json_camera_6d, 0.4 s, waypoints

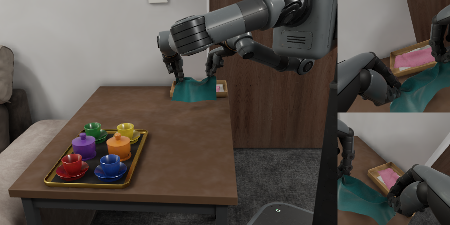R 173 -158 1531, -23 90 36, -31 -42 85, 0, tips 18 46 121, 24 55 124, 6 52 123, -14 43 57. L 49 -141 1502, 28 84 47, 18 44 -88, 0, tips 15 -38 123, 24 -51 125, 6 -54 122, -14 -43 56. Base. Camera 584, -4 -92 -38
{"right": {"position": [0.173, -0.158, 1.531], "rotation": [-0.924, -0.082, -0.375, -0.309, -0.418, 0.854], "gripper": 0.000, "thumb": [0.018, 0.046, 0.121], "index": [0.024, 0.055, 0.124], "middle": [0.006, 0.052, 0.123], "ring": [-0.014, 0.043, 0.057]}, "left": {"position": [0.049, -0.141, 1.502], "rotation": [0.944, -0.328, 0.026, 0.177, 0.440, -0.880], "gripper": 0.000, "thumb": [0.015, -0.038, 0.123], "index": [0.024, -0.051, 0.125], "middle": [0.006, -0.054, 0.122], "ring": [-0.014, -0.043, 0.056]}, "base": [0.000, 0.000, 0.000]}

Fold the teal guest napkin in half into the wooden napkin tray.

{"right": {"position": [0.166, -0.143, 1.497], "rotation": [-0.869, -0.040, -0.492, -0.444, -0.373, 0.814], "gripper": 0.000, "thumb": [0.019, 0.059, 0.114], "index": [0.023, 0.044, 0.120], "middle": [0.006, 0.044, 0.119], "ring": [-0.013, 0.043, 0.057]}, "left": {"position": [0.047, -0.119, 1.452], "rotation": [0.911, -0.379, 0.162, 0.320, 0.402, -0.858], "gripper": 0.000, "thumb": [0.020, -0.062, 0.113], "index": [0.023, -0.035, 0.118], "middle": [0.006, -0.048, 0.119], "ring": [-0.013, -0.042, 0.056]}, "base": [0.000, 0.000, 0.000]}
